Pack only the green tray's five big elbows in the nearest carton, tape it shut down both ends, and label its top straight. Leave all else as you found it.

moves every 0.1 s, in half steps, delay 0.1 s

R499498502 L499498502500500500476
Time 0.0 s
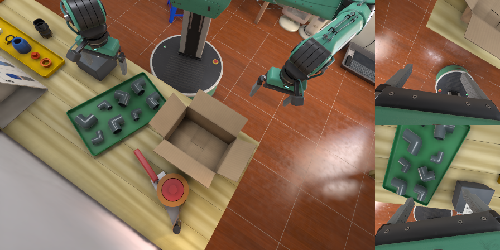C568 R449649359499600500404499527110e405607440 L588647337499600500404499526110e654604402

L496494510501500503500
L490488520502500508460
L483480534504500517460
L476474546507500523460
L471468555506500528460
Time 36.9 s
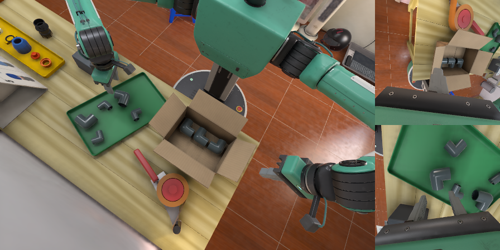C568 R450669353499600500480500402050e416629438 L568634271464591523424458549000e670610292

R502564504
R502554504
R502536501
hold
hold
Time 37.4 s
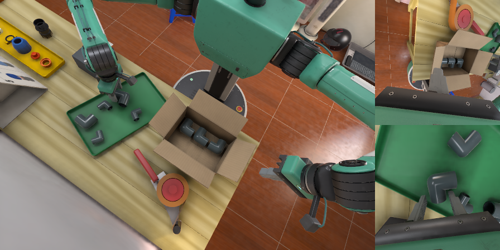C568 R451685353501600500480500402050e416636439 L568634271465591523424458549000e670610292

R499498502500500500460
R501498503500500500460
R501498503500500500460
R502498501500500500490
R500494500500500500490
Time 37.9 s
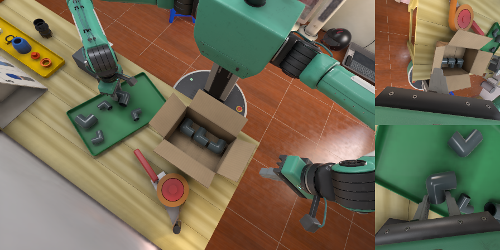C568 R451685353501600500480500402035e416636439 L568634271465591523424458549000e670610292

R500476500500500500490
R502454501500502500500
R506432499500508500500e502466489
R512418496500516500500e504462479
R522418488500526500500e505464470
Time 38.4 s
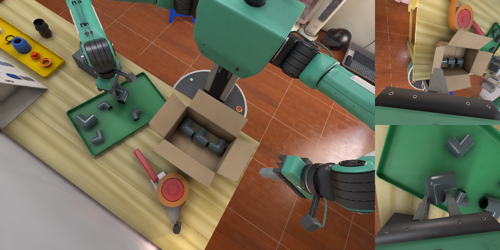C568 R451676353501600500478500402035e416632438 L568634271465591523424458549000e670610292

R530428481500534500500
R542438474500538500500
R552446469500538500500
R557456465500536500500
R561462462500536500500
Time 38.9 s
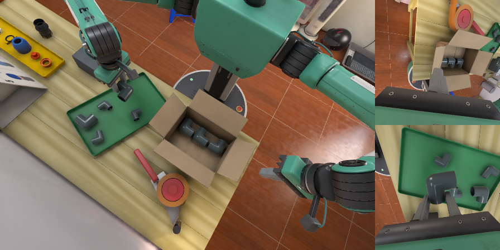C568 R460658347500600500450500414035e418623427 L568634271465591523424458549000e670610292

R562466461500538500500
R565470460500538500500e526466431
R566474458500538500500e529464434
R566478458500538500500
R566482458500538500500
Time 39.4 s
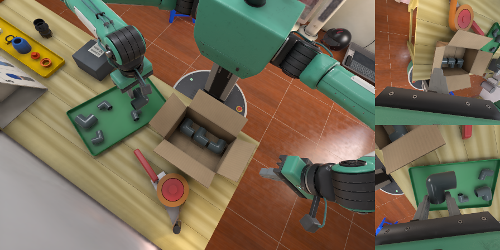C568 R477650335500600500423500436035e424614409 L568634271465591523424458549000e670610292

R569484458498536499500
R569486458498536499500
R566486458500538500500
R566488458500538500500e546474441
R569492458498538499500e549474443
